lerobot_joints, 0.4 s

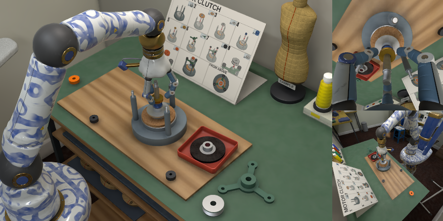R joints 24 22 30 95 -11 66 -10, 517 -9 939, 0 0 -100, 95 30 0, 44, tips 0 -30 146, 27 14 146, -26 14 146. Torso joints 426. Base. Camera -227 -881 1872, 50 56 -66, 71 -70 -5
{"j1.pos": 24.2, "j2.pos": 21.8, "j3.pos": 29.5, "j4.pos": 94.9, "j5.pos": -11.4, "j6.pos": 66.2, "j7.pos": -9.6, "grip.pos": 31, "thumb_x.pos": 0.0, "thumb_y.pos": -30.4, "thumb_z.pos": 146.0, "index_x.pos": 26.6, "index_y.pos": 14.3, "index_z.pos": 146.1, "middle_x.pos": -25.8, "middle_y.pos": 14.3, "middle_z.pos": 145.6, "t1.pos": 426.3, "forward.pos": 0.0, "left.pos": 0.0, "turn_left.pos": 0.0}

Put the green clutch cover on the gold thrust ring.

{"j1.pos": 24.2, "j2.pos": 19.4, "j3.pos": 29.8, "j4.pos": 88.1, "j5.pos": -9.7, "j6.pos": 75.0, "j7.pos": -11.0, "grip.pos": 38, "thumb_x.pos": 0.0, "thumb_y.pos": -35.5, "thumb_z.pos": 146.7, "index_x.pos": 31.6, "index_y.pos": 18.1, "index_z.pos": 146.3, "middle_x.pos": -31.1, "middle_y.pos": 18.1, "middle_z.pos": 146.2, "t1.pos": 426.3, "forward.pos": -0.2, "left.pos": 0.0, "turn_left.pos": 0.0}
